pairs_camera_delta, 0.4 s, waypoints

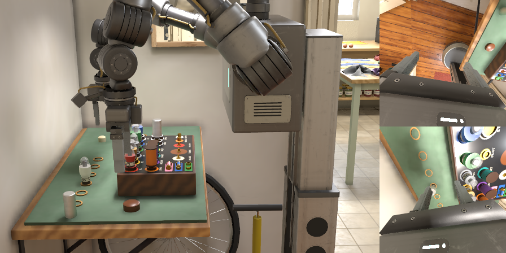R -267 -18 1630, 2 96 29, 100 -2 0, 57. L -145 65 1085, 2 96 28, -1 -28 96, 110. Base. Camera 644, -2 -96 -29

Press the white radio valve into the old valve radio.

R: position x=-68 y=+85 z=-54 rotation rx=-0.1 ry=-0.1 rz=+0.4 | L: position x=+0 y=+0 z=+0 | base forward=+0 left=+0 turn_left=+0.0
